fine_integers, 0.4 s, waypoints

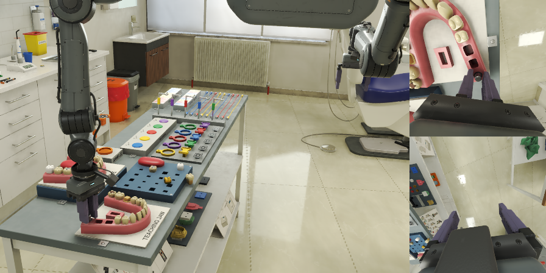R 605 -213 305, 0 0 -100, 0 -100 0, 94. L -141 515 50, -1 0 -100, -95 32 1, 23. Base. Camera -1032 -28 690, 91 22 -37, 24 -97 3
60518,-21267,30473,-31415,1,3,9400,-14070,51472,5013,18277,-25501,-50,2254,0,0,0

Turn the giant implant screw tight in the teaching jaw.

60523,-21269,30482,-31416,0,0,9400,-13981,51443,5006,18234,-25546,-53,956,3,-2,0
